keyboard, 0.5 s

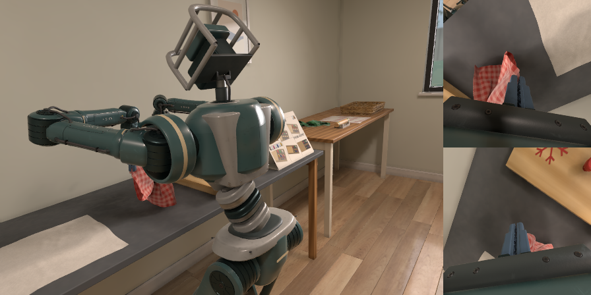R -322 304 1321, -20 97 17, 98 19 6, 2. L -365 321 1044, -11 99 8, -99 -10 -4, 3. Base. Camera 1336, -2 25 97, 100 8 0

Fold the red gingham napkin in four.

R> d1 r53 w16 k1 e15 j6 z3 L> a60 r60 w12 i2 e18 j5 z2
